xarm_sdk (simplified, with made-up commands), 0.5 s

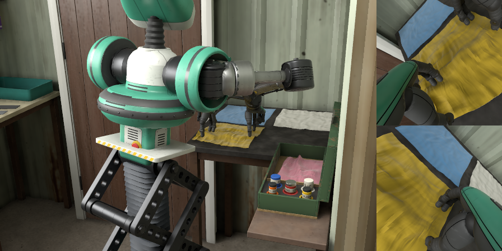R 532 -61 810, -4 -2 -100, 91 42 -4, 57, tips 15 12 124, 23 84 125, 7 84 125, -10 40 66, -21 39 59. L 408 74 818, -5 -1 -100, -99 -16 5, 62, tips 15 -8 124, 24 -85 125, 6 -85 126, -10 -40 66, -22 -39 59. Base. Camera -979 -1004 1487, 72 61 -34, 64 -77 -3
right.set_servo_cartesian([532.0, -60.7, 810.4, -177.6, 0.0, 115.0])
right.set_gripper_position(506)
right.move_thumb(15.2, 12.0, 124.4)
right.move_index(23.3, 84.4, 125.4)
right.move_middle(6.5, 83.9, 125.0)
right.move_ring(-9.8, 40.3, 66.2)
right.move_little(-21.2, 38.9, 59.4)
left.set_servo_cartesian([407.9, 74.3, 817.6, 177.2, -0.1, -81.0])
left.set_gripper_position(545)
left.move_thumb(15.1, -8.3, 124.2)
left.move_index(23.6, -84.8, 125.2)
left.move_middle(6.1, -85.0, 125.5)
left.move_ring(-9.6, -40.0, 66.3)
left.move_little(-21.6, -38.7, 59.2)
base.move(0.0, 0.0, 0.0)

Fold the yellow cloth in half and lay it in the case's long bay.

right.set_servo_cartesian([543.9, -55.7, 810.8, -177.7, 0.0, 114.5])
right.set_gripper_position(542)
right.move_thumb(15.4, 9.0, 124.3)
right.move_index(23.4, 84.9, 124.7)
right.move_middle(6.5, 85.4, 124.8)
right.move_ring(-9.8, 40.3, 66.6)
right.move_little(-21.5, 39.2, 59.9)
left.set_servo_cartesian([453.4, 101.8, 816.8, 177.5, -0.1, -77.6])
left.set_gripper_position(543)
left.move_thumb(15.2, -8.3, 124.2)
left.move_index(23.6, -85.0, 125.2)
left.move_middle(6.1, -85.2, 125.6)
left.move_ring(-9.6, -40.0, 65.8)
left.move_little(-21.4, -38.6, 59.2)
